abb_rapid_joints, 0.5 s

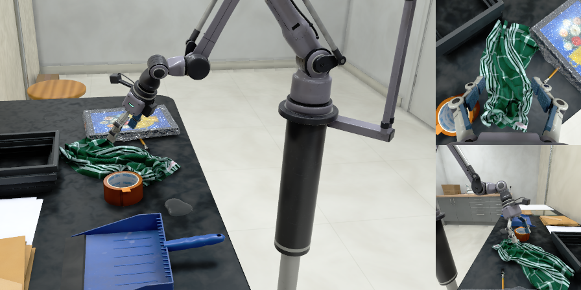R joints 44 37 151 -20 67 -138, 327 -412 830, 7 -49 -87, -99 -15 1, 91. Camera 1316 509 1431, -77 -47 -43, -54 84 4
MoveAbsJ [43.5,37.4,151.1,-19.8,67.1,-138.3], vmax, fine, tool0;
g_MoveTo 91.0;

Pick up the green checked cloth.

MoveAbsJ [44.8,47.0,156.6,-19.3,66.6,-139.6], vmax, fine, tool0;
